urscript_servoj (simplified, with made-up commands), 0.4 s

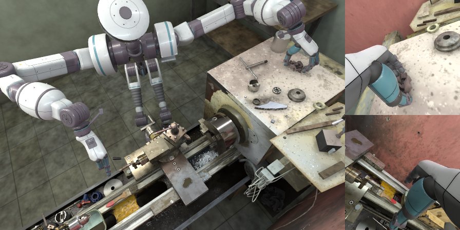R joints -20 122 62 117 -101 60 -140, 722 -233 477, 6 -14 -99, 94 35 1, 76, tips 21 -8 154, 21 123 155, 9 54 93. L joints 85 106 -29 101 78 -86 45, 516 756 602, 0 0 -100, -69 -72 0, 64, tips 22 -15 153, 30 -98 155, 6 -99 154. Torso joints 354. Camera 1152 65 1342, -57 6 -82, 21 98 -8
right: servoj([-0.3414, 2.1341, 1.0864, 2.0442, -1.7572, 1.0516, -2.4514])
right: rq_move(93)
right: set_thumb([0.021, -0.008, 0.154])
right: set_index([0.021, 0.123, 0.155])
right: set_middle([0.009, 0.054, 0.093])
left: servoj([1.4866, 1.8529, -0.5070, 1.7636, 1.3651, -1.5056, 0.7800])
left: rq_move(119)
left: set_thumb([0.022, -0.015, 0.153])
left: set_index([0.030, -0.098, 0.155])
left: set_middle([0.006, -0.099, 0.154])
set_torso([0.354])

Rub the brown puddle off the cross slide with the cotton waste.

right: rq_move(92)
left: servoj([1.4871, 1.8534, -0.5078, 1.7638, 1.3654, -1.5051, 0.7800])
left: rq_move(162)
left: set_thumb([0.022, -0.027, 0.152])
left: set_index([0.030, -0.089, 0.153])
left: set_middle([0.006, -0.093, 0.153])
